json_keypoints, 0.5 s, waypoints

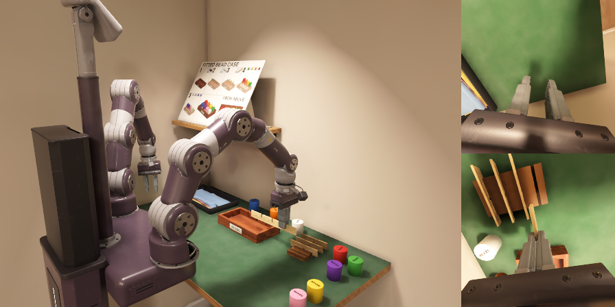R 492 -191 87, 0 0 -100, -100 -4 0, 3. L 287 393 102, 3 -3 -100, -86 51 -4, 27. Base. Camera -346 -913 613, 62 75 -24, 77 -64 0
{"right": {"points": [492.1, -190.2, 207.2, 503.2, -190.1, 87.1, 479.9, -191.1, 87.2]}, "left": {"points": [283.7, 396.1, 222.1, 266.7, 404.9, 101.3, 307.4, 380.9, 103.0]}, "base": [0.0, 0.0, 0.000]}

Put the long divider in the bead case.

{"right": {"points": [492.9, -83.6, 204.0, 502.2, -83.6, 83.9, 482.2, -83.7, 84.0]}, "left": {"points": [283.8, 396.2, 221.9, 266.9, 405.1, 101.1, 307.5, 381.1, 102.9]}, "base": [-0.2, 0.1, 0.000]}
